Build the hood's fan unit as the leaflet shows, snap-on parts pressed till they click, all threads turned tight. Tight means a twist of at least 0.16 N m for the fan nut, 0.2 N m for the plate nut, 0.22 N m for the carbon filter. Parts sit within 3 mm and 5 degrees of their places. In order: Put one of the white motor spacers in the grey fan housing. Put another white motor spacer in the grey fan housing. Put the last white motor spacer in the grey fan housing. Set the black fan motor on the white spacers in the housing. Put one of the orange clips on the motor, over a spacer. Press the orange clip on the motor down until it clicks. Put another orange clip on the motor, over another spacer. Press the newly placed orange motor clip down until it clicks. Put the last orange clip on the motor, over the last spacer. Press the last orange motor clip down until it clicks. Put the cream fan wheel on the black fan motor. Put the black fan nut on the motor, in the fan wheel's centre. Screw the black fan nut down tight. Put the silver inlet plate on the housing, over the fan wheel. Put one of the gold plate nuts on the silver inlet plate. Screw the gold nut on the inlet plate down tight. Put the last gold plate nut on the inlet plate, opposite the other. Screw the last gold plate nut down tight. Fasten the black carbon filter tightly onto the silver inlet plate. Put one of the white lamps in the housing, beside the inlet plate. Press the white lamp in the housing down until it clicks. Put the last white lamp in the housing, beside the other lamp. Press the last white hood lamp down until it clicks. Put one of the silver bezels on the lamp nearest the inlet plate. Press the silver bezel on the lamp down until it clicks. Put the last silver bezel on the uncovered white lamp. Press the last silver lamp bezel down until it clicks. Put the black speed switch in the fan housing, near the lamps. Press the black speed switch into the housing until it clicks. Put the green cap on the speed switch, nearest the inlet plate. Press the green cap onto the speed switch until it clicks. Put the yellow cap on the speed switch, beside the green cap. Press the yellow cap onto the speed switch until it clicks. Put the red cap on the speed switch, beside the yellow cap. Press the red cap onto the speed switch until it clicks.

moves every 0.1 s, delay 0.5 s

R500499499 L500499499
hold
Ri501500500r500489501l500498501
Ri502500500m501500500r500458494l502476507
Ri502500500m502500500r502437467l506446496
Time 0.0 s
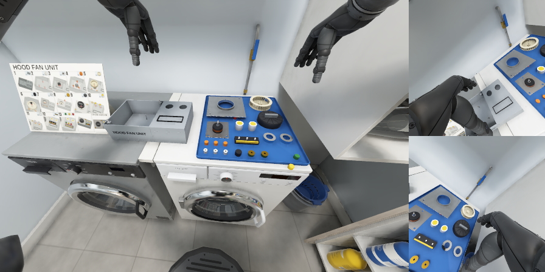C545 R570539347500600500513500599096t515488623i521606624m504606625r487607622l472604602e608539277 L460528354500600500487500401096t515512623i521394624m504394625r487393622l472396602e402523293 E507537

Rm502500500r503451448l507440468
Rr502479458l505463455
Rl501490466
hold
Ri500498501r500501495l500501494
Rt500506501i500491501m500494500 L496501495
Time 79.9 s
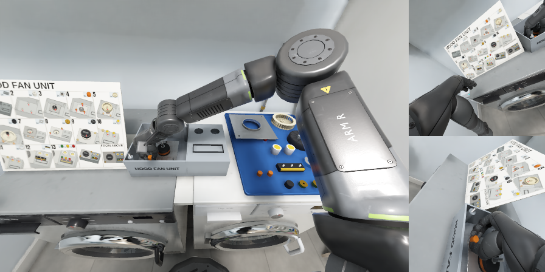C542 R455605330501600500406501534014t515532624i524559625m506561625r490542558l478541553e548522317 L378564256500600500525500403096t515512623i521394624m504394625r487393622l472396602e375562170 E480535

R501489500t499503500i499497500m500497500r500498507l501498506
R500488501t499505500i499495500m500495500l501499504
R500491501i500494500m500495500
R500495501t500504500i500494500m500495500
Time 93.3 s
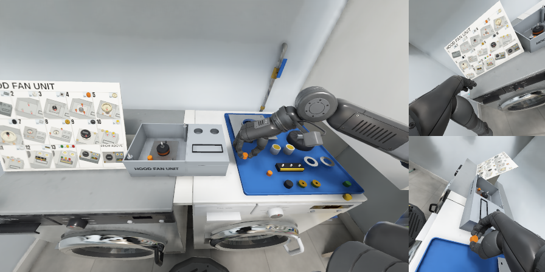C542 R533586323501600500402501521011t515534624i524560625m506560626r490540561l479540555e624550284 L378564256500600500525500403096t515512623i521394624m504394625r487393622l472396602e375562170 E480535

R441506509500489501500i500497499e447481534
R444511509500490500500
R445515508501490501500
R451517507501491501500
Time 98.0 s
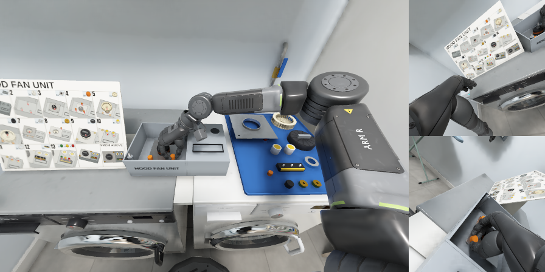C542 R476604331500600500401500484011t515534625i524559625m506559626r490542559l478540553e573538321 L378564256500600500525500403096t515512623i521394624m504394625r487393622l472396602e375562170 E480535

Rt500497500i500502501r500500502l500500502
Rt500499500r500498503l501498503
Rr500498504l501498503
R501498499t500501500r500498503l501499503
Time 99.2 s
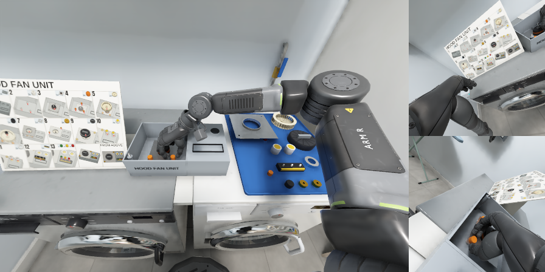C542 R476602330500600500401500484017t515531625i523562626m506563626r490540565l479539559e573536320 L378564256500600500525500403096t515512623i521394624m504394625r487393622l472396602e375561170 E480535

Rt500504500m500496500
Rt500504499i500497499m500498499
R501500500t501510497i499495498m500496498r500501498l500500498
R501501500i499495498r500500497l501500497
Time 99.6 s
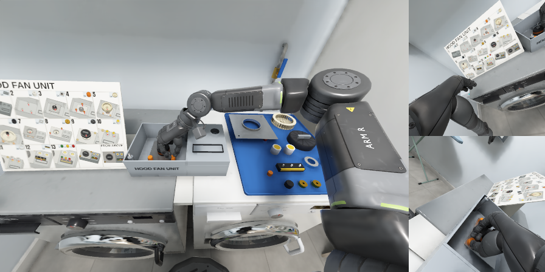C542 R475601330500600500401500484000t515539624i523553626m506554625r490540566l479539560e573536320 L378564256500600500525500403096t515512623i521394624m504394625r487393622l472396602e375561170 E480535

R501504500t500504499i499498499m500498500r500500497
R502506500r500500497l501501497
R502508500l500501498
R502511500t501509497i499495498m499496498r500501498
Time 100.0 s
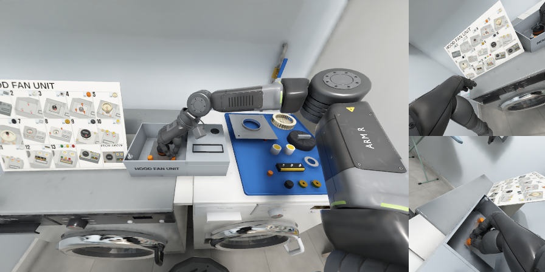C542 R475601331500600500401500484000t515542624i524550626m506551625r490540565l479539559e573536320 L378564256500600500525500403096t515512623i521394624m504394625r487393622l472396602e375561170 E480535

R501512500t501515494i498492497m499494497l500501499
R501513500t502517493i498491497m499493496r500501498l500501498
Ri497491496r499500497
R501512500t501514494i498492497m500494497r499501497l500501498
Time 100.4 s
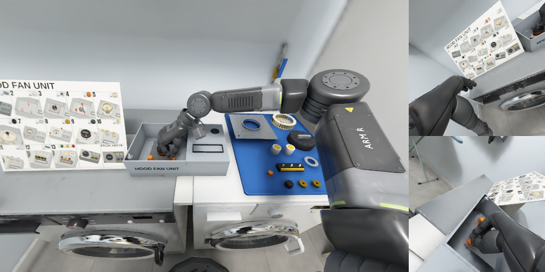C542 R475602331499600500401499484000t515542624i524551626m507551625r490540562l479540556e573537321 L378564256500600500525500403096t515512623i521394624m504394625r487393622l472396602e375562170 E480535

R500507500
R501503501t502515494i498492497r500501499
R501498500t501508496i498498498m499499498r500500501l501499501
R503496500t500496500i499507500m500508500r500500504l501499504
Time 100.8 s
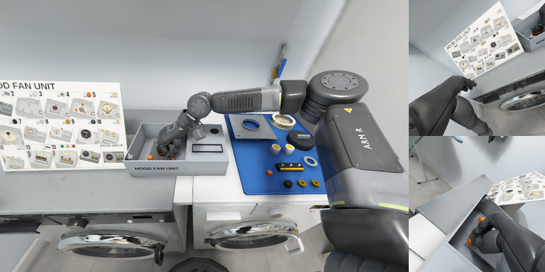C542 R475603331499600501401499484000t515544624i524550626m506549624r490541560l479541554e572537321 L378564256500600500525500403096t515512623i521394624m504394625r487393622l472396602e375562170 E480535

R502495500t500486501i501513501m500514501r500497505l500499504
Rt500486501i501513500m500513501r500499506l500499503
R502498499i500508500r500499505
Rl500500502
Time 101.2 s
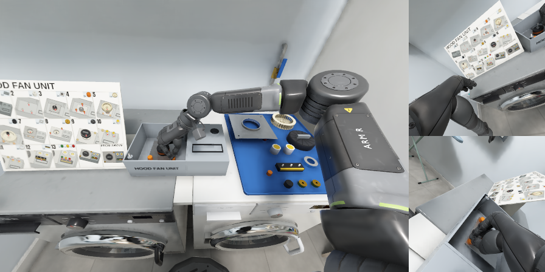C542 R475602331500600500401500484000t516544624i524549625m507550625r490542557l478542552e572537321 L378564256500600500525500403096t515512623i521394624m504394625r487393622l472396602e375562170 E480535

Ri499501500l500500502
R501500500
R501503500
R501507500l500499501e496500501
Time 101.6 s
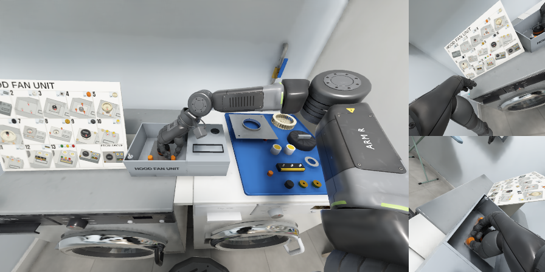C542 R476601331500600500401500484017t515532624i525562625m506563625r490540564l479540557e573537320 L378564256500600500525500403096t515512623i521394624m504394625r487393622l472396602e375561170 E480535

R501510500
R501509500
R501507499l501500500
hold
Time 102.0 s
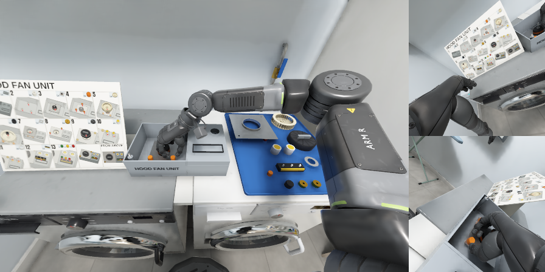C542 R476602331500600500401500484020t515530624i524564625m506565625r490540566l478540559e573537320 L378564256500600500525500403096t515512623i521394624m504394625r487393622l472396602e375561170 E480535

hold
Rt500501500i500497500m500498500
Rt500504500i500495500m500496500
R501499500i500495500m500496500
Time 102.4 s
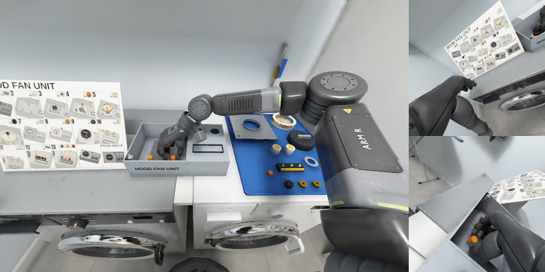C542 R476605331500600500401500484020t515530624i524564625m506565625r490540566l478539559e573538321 L378564256500600500525500403096t515512623i521394624m504394625r487393622l472396602e375562170 E480535

Ri500495500m500496500
Rt500498500i500495500m500495500
Rt500499500i500499500m501500500
Rt500507498i499497498m500498498r500501499
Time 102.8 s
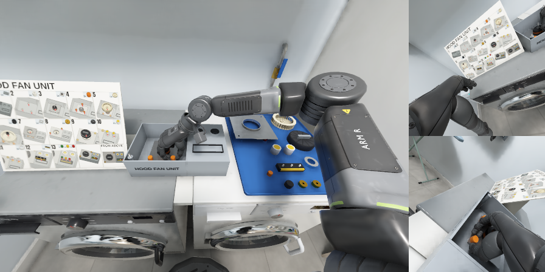C542 R476606331500600500401500484017t515531624i524562625m506563625r490540566l479539559e573538321 L378564256500600500525500403096t515512623i521394624m504394625r487393622l472396602e375562170 E480535

Rt501515496i499494497m500495497r500500497l500500498
Rt501518494i498491496m499492496
R501497500r500500497l501500497
R501495500i498491497m499492497r500500497
R500494500m500492497r500500497l501501498
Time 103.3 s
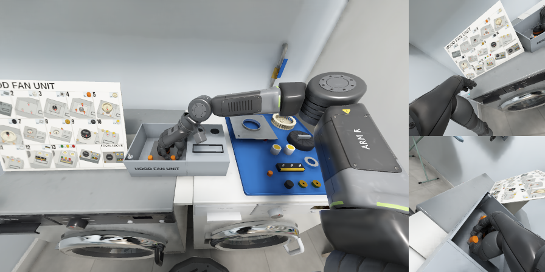C542 R476605331500600500401500484014t515531624i524558626m507560625r490540566l479539559e573538321 L378564256500600500525500403096t515512623i521394624m504394625r487393622l472396602e375562170 E480535

Rr500500497l500500498
Rr500500497l500500498
hold
Rr500501498l500501498
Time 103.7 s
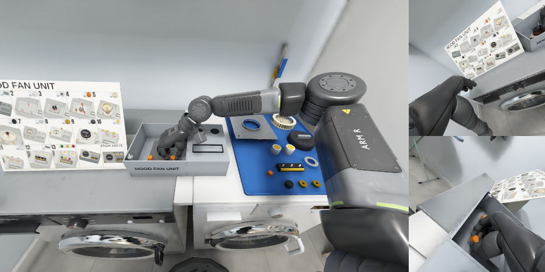C542 R476606330500600500401500484009t516534623i523557625m506559624r490540563l479539556e573538321 L378564256500600500525500403096t515512623i521394624m504394625r487393622l472396602e375562170 E480535

Rt500508497i499496498m500496498r500500499l500500499
R501497500t500501500i500501500m500500501r500500501l500500501
R501498500t500499500m500501500
Rt500499500i500501500m500502500
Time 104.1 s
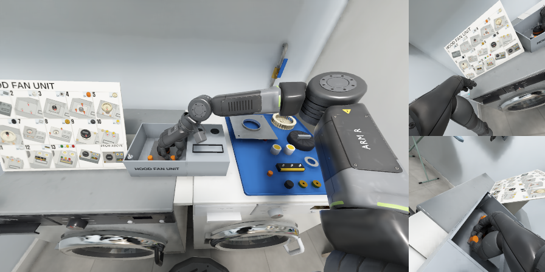C542 R476605330500600500401500484010t516534624i524557625m506559625r490540559l479539554e573538321 L378564256500600500525500403096t515512623i521394624m504394625r487393622l472396602e375562170 E480535

Rt500499499i500502500m500503499
Rt500499500i500503500
Rt500499500i500502500m500502500
hold
Ri500502500r500500502l500500502
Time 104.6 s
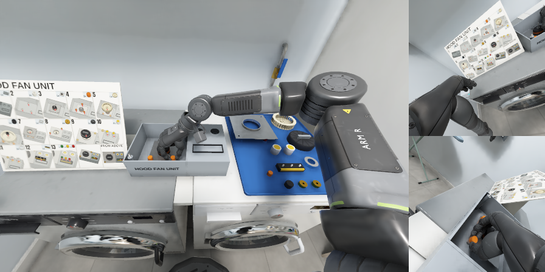C542 R476605331500600500401500484014t516531624i524559625m506560625r490540559l478540554e573538321 L378564256500600500525500403096t515512623i521394624m504394625r487393622l472396602e375562170 E480535

Rt499500500
Rt499499500i500502500m500501500r500500502
R501495500r500500502l500500502
R501487500r500500502
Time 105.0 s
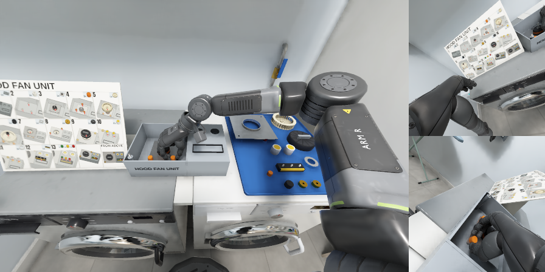C542 R476605331500600500401500484018t516530624i524562625m506563625r490540560l478540554e573538321 L378564256500600500525500403096t515512623i521394624m504394625r487393622l472396602e375562170 E480535

R501475500r500500502
R502463499r500500502l500500502e504484494
R506459499r500500502e506483493
R512461498e511483491
R520468498t500498500i500502500m500501500l501499501
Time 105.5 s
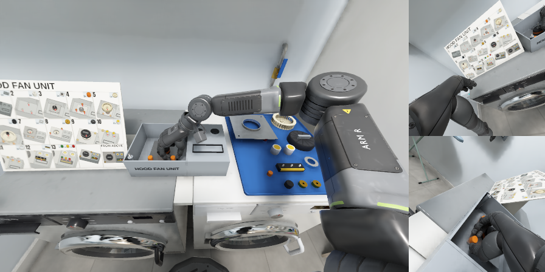C542 R476604331500600500401500484020t515530624i524564625m506564625r490540563l478540557e573537321 L378564256500600500525500403096t515512623i521394624m504394625r487393622l472396602e375562170 E480535

R529475497
R538482496m500501500
R548488494
R556492493e547508478
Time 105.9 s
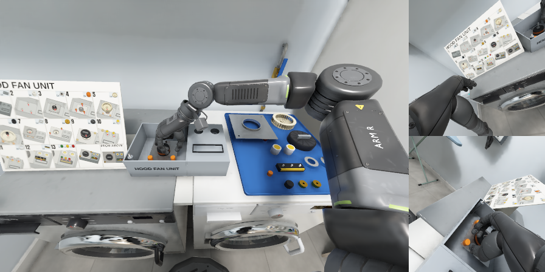C542 R477591331500600500401500484020t515529624i524564625m506564625r490540565l478540559e576532318 L378564256500600500525500403096t515512623i521394624m504394625r487393622l472396602e375562170 E480535

R559495493e549512474
R559498493e547516472
R559502493e544519470
R559505494
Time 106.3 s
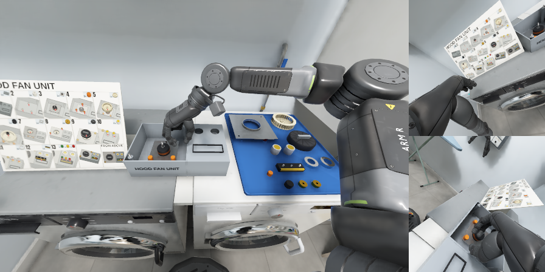C542 R488582329500600500401500484023t515528624i524566625m506565625r490540566l479539560e589531313 L378564256500600500525500403096t515512623i521394624m504394625r487393622l472396602e375562170 E480535

R558509494
R558513494
R557516494
R556520494
